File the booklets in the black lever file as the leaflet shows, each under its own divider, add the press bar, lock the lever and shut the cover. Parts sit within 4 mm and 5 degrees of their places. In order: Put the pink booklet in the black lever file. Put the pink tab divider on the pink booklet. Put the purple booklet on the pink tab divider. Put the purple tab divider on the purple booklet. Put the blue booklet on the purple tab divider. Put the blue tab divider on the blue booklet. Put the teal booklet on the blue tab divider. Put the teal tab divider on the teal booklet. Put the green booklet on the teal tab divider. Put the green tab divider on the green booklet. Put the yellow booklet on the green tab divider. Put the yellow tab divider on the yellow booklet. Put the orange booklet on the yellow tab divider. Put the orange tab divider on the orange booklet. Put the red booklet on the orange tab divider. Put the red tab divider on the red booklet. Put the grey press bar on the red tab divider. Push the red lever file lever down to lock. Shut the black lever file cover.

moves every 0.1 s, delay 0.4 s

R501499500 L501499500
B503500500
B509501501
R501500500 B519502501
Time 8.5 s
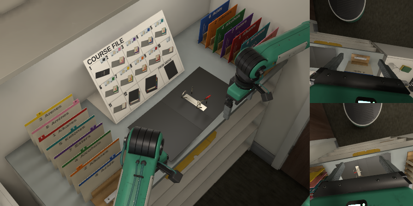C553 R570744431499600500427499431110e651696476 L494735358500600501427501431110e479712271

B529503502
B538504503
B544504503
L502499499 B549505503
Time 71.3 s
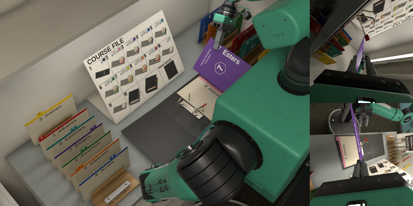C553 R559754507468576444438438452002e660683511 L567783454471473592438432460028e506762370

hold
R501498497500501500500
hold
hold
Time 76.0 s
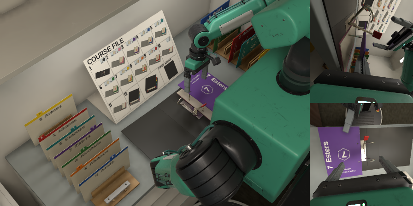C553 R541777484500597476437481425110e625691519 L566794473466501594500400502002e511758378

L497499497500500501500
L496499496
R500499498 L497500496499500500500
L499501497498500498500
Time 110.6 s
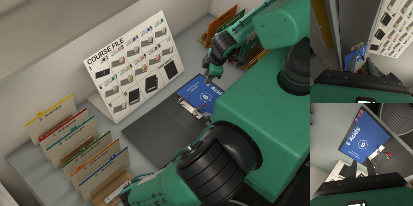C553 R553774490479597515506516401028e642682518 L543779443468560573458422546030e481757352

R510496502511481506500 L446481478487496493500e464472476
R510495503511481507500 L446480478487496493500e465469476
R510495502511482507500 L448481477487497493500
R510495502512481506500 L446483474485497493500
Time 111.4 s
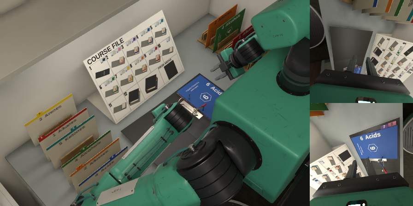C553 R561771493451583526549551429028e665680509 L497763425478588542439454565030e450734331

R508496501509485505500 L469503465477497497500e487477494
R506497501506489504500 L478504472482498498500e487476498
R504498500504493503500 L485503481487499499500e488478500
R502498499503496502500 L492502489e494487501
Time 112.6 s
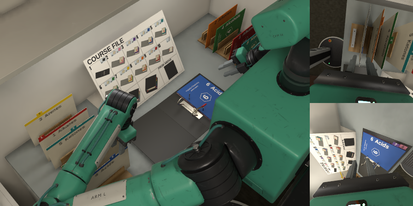C553 R568769495431569521562572469028e680676499 L468761401487599488431500572030e438714322

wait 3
L500509498
L499518497
L498524496
L497525495500500501487
L497523495
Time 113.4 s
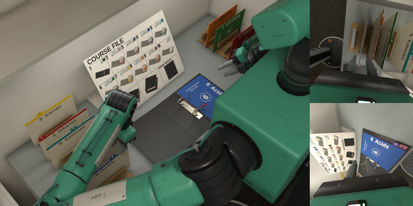C553 R568769495431569521562572469028e680676499 L468761401487599489431500572030e438714322

L498518496500500500470
L499510497
L499505498
hold
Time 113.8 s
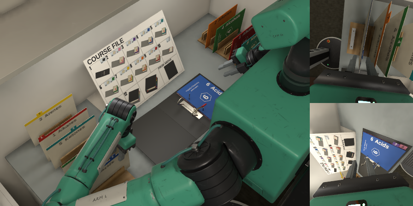C553 R568769495431569521562572469028e680676499 L467773400487598488431499572017e440717320

hold
hold
hold
R500499498
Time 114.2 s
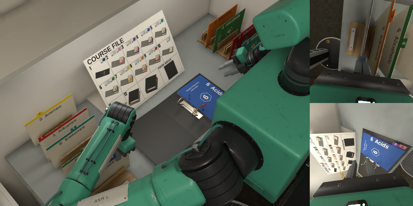C553 R568769495431569521562572469028e680676499 L467774399487598488431500572001e441717319

L499502498
L500488498501499501500
R500499498501500500500 L500471497
R500498495505498500500 L501451497502500501500
R501497491511495500500 L502440498502500502500e483465505
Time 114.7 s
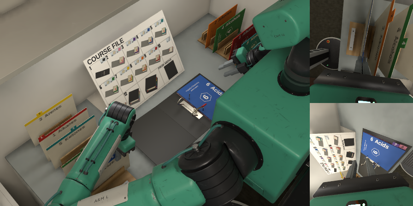C553 R568769495431569521562572469028e680677499 L466774399487598488431500572001e441717320

R500496487517492501500 L502435498502500502500e477446509
R499496485521491501500 L501435499501500502500e477435511
R499495483524490501500e492512505 L505437501501501501500e483438515
R499495482525489501500 L511441506500503501500e486440520
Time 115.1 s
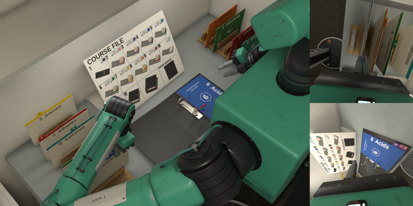C553 R568769494430568522563573474028e679677499 L467760399487599489430499572000e437710320

R500495481525489501500 L526459519499508500500e491450542
R499494481525489501500 L539478532499512499500e497463561
R499495482525489501500e490518504 L546493540498515499500e504482573
R499495482524489501500e493519501 L547500542498516499500e510486573
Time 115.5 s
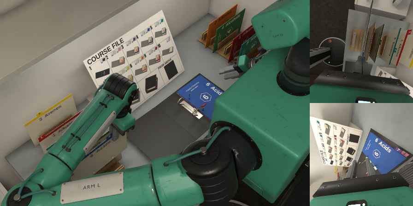C553 R567767489427560531564577502028e677680501 L468737399484598491431495572000e430690324

R499495481525489501500e491519502 L547506542499519499500e515487571
R499493479525489501500e489517503 L545510541500521499500e520494566
R499494478525489501500e490518501 L543515541500523499500e524505562
R498494479525489501500e494517499 L542519542500525499500
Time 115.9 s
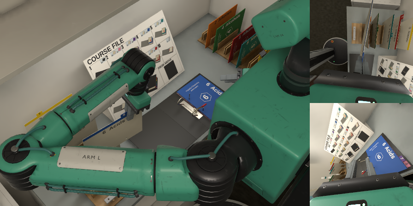C553 R567765480420545539560567544028e672688503 L484726413483598492445497584000e431673354

R498495479525489501500e495516499 L542520543500526499500
R499495478525489501500 L542521543500526500500
R499495478525489501500 L541520543500525500500
R498495479524489501500 L541520542500524500500
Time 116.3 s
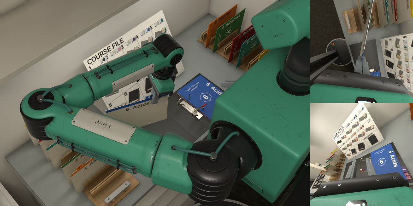C553 R566763472413530540550546573028e669695503 L503732431483598496473499596000e441673381

R494496483519491501500 L540520541501520499500
R490498489514493501500 L538520539501514499500
R482499496508496500500 L532517532501507500500
R479500502503498500500 L523512522
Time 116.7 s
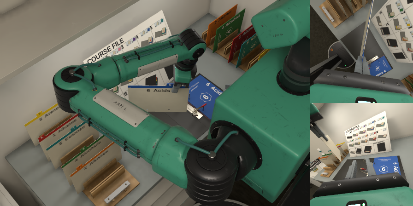C553 R565761465408517535538519590028e667700503 L519740448482598500506501600000e452677397

R485500502 L512506511
R494500500
hold
L500499498
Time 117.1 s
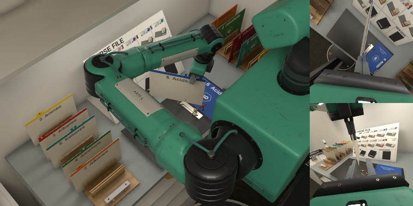C553 R560760461405510528528499596028e662705504 L536748465483598504527501596000e470683413

hold
hold
R488500502e489503504
R476501505500500500490e482506507
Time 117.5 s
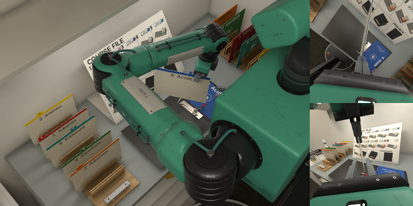C553 R557761461404510528528499596028e661705504 L538750467483598504527500596000e471684414

R471502506500499500500e481507506
R474502506500499500478e483506505
R485500503500500500500 Le501497501
R494499499 L503499498500501499500
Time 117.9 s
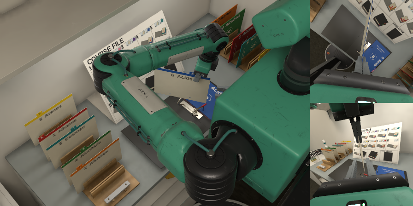C553 R554761462404509528528499596028e657707506 L538750467483598504527500596000e471684414

hold
hold
hold
hold
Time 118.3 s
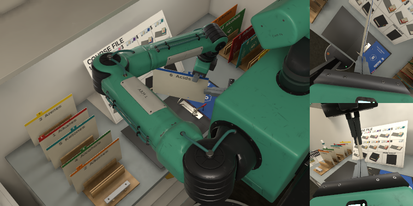C553 R546762465404509527528500596000e653708507 L536750467482598504527501596000e471682414

hold
L505499498500500498530
hold
hold
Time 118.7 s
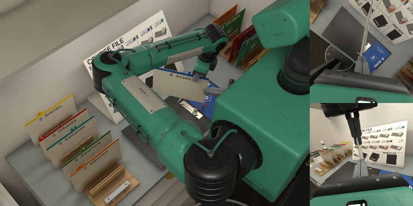C553 R546762465404509528528500596000e653709507 L537750467482598505527501596000e471682414

hold
hold
hold
L500497498500500500540
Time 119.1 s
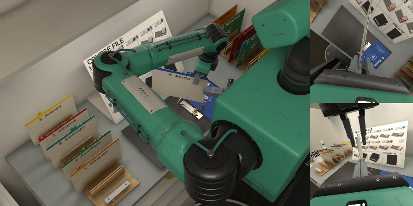C553 R545762465404509527527499596000e652709507 L538750467483598505527500596031e471683414

L500485498500500500540
R502499499 L500473499500500500540
R506501503496502502500 L500469499500500500540
R512502506490504504500 L500474498500500500539
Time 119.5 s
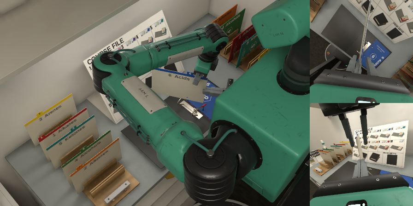C553 R545762465404510527527499596000e652708507 L538749467483598504527500596031e471683414

R520504511485506507500 L500484498
R525506515481508509500
R528507517479509510500
R528507517478510510500
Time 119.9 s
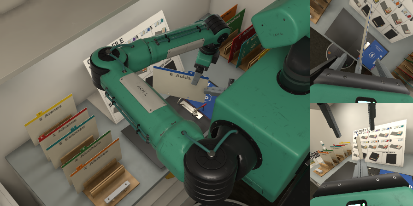C553 R547762466405509529529504596000e653708507 L538740467483599504527500596102e470679414

R528507516478510510500 L502505501501502500500
R527509515478510510500e509496497 L504512503501505499500
R522512511478509511500e503502498 L506518505501508498500
R516515506479509513500e496512497 L507523508501510497500
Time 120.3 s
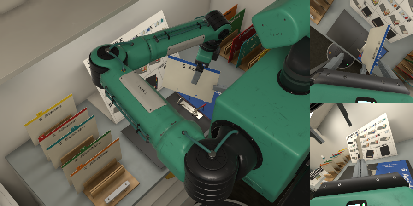C553 R559766474408506539538538584000e662706504 L538737467483599504527500596110e470677414

R509518500480509514500 L508528510501512497500
R505521496480509515500 L509531510502513497500
R503523494480509515500 L510532510502513496500
R503523494480509515500 L511532510502512496500
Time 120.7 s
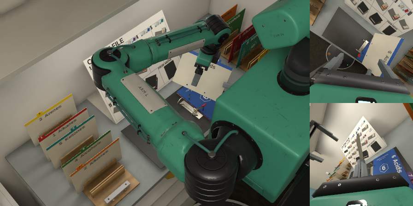C553 R568770479412505547539565565000e664705503 L540743469486599507535499594110e471679414

R504523495480509515500 L511532510501510497500
R503522495481508515500e487525491 L510531510501507499500e514516504
R501521494482506515500e487522491 L508528508501503499500e513513505
R499520494484504514500e489520491 L507525506
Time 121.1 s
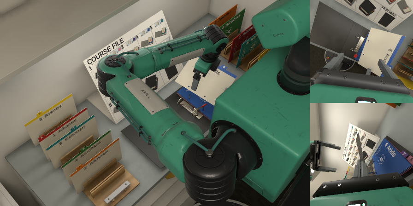C553 R571780477419501559526590534000e659718499 L544758475493599511553495584110e474689415

R498516494487502511500e492514493 L506519504
R497511495491501508500 L504513502
L503506501
R500501498499500501500 L501501499
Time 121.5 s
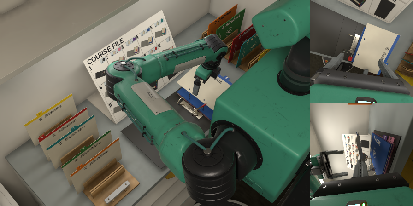C553 R571790476424500566507600507000e654728495 L548771479495599512558493581110e479696417

R500499499
hold
hold
hold
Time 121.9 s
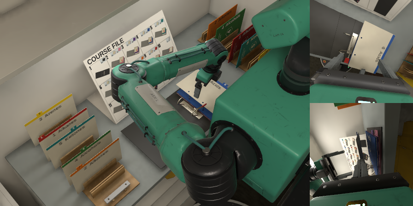C553 R571793475425500566499600499000e652731493 L549775480495599512558493581110e482698417

hold
L500498498
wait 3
R502500497
R504501495
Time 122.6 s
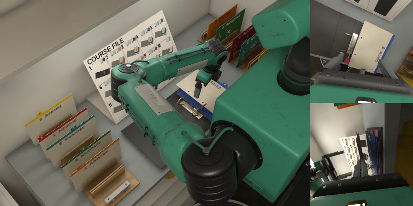C553 R570793475425500566499600499000e652731494 L549775480495599512558493581110e481698417

R504502495499499499500
R502501497497499498500
R500501499496500496500
R500502499496500495500
R500501499497500497500
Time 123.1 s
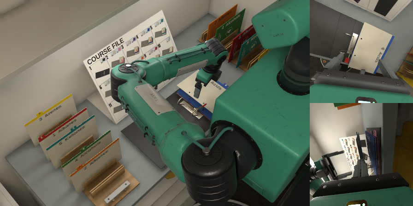C553 R571794474425500566499600499000e652731493 L549775480495599512558493581110e481698417

hold
hold
R500506499
R500513499501500500514
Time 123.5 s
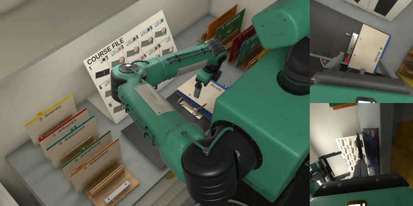C553 R572795474425509565505600493000e654729494 L549775480495599512558493581110e481698417

R500511499501500500507
hold
hold
R500499498
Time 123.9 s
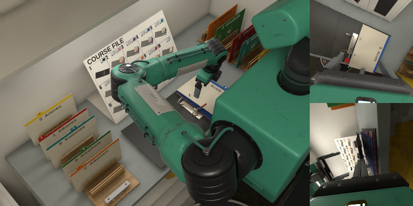C553 R572798474425509565505600493008e653730493 L549775480495599512558493581110e481698417

hold
R501499497 L500499498501500500460
R509497490 L498499496502498500460
R518494483500500500505e506500497 L497499492504496499460
R523491479e509498497 L495498489506493498460
R522488481500500499525e510496498 L493498486508491497460
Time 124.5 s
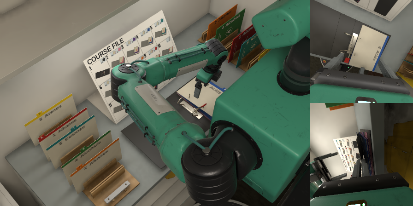C553 R572799474425508565505600493004e653731493 L549775480495599512558493581110e481698417

R514487492497499496500 L492498484510489497500
R504487506493497492500 L491498483511488497500
R499483516489494487500 L490498482511487496500
R499479521486493484500 L490498482511487496500
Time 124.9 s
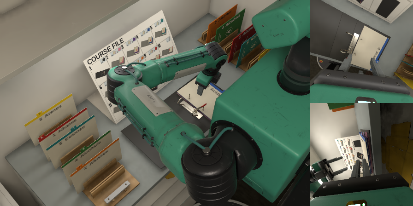C553 R579796467425509565505600493018e657731491 L547774477496598518552486584036e475698413

R498475527483494482500 L490497481511486496500
R497475531482495482500 L491496481511487496500
R496476535482498484500 L491497482511488497500
R495477538482501485500 L491497483510488497500
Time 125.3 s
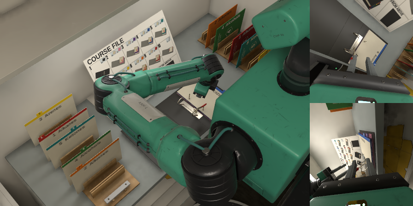C553 R581790471424528558520596481030e665713499 L543774470497594533535470589028e466702405

R494479535484502487500 L492498485509489497500
R495482530486501489500 L493498488507491498500
R496484527487501490500 L494498488507492498500
R497485526488502491500 L494497489507493498500
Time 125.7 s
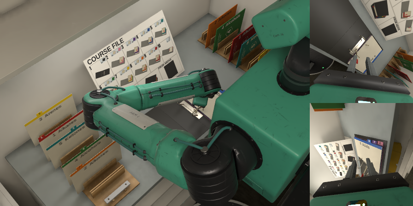C553 R580781485432559544544580459030e678686499 L539773463494588547516455588028e461708397

R497485525489502491500 L494498488506493498500
R498485526490502490500 L494498489506493498500
R498485526489502489500 L494498489506492498500
R502486530489503486500 L494497487508491498500e497509488
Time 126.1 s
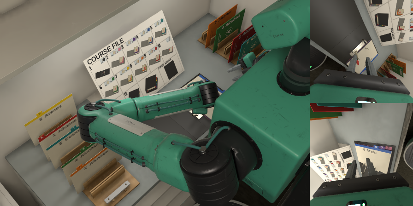C553 R578774497443575532553564445030e682677497 L537772459491584554504446584028e458712392

R510485537490503481500 L492496484510489497500e496512483
R520485541493503477500 L490497481511488496500
R529489538497502474500 L489497481511488496500
R536494534501501473500 L490497482510488497500
